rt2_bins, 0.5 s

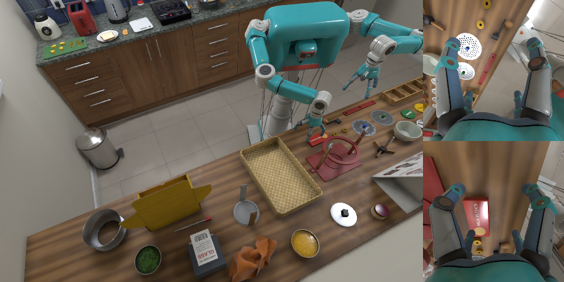R 538 -59 921, 0 0 -100, -91 41 0, 116, tips 0 -65 123, 64 0 123, 0 64 123, -64 0 123. L 431 172 1100, 0 0 -100, 0 -100 0, 126, tips 0 73 123, 73 0 123, 0 -73 123, -73 0 123. Base. Camera 1271 -545 1870, -61 -2 -80, 5 100 -6

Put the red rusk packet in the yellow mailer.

0 137 164 127 134 115 128 21 128 128 128 128 128 128 128 128 128 128 128 128 128 128 128 128 128 128 0 128 128 128 128 128 128 128 128 128 128 128 128 128 128 128
